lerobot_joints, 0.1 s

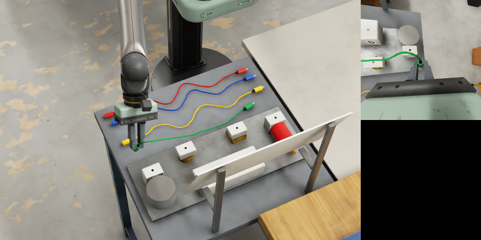R joints 67 63 63 58 122 -50 -21, 657 -496 134, 51 -23 -83, 1 -96 28, 14. Torso joints 475. Camera 1526 -732 1566, -52 22 -83, 40 92 0
{"j1.pos": 66.7, "j2.pos": 63.2, "j3.pos": 62.9, "j4.pos": 57.5, "j5.pos": 122.0, "j6.pos": -50.1, "j7.pos": -20.5, "grip.pos": 12, "t1.pos": 475.3}

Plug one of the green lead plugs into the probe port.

{"j1.pos": 66.3, "j2.pos": 63.3, "j3.pos": 61.5, "j4.pos": 60.0, "j5.pos": 122.2, "j6.pos": -41.4, "j7.pos": -5.8, "grip.pos": 0, "t1.pos": 475.3}
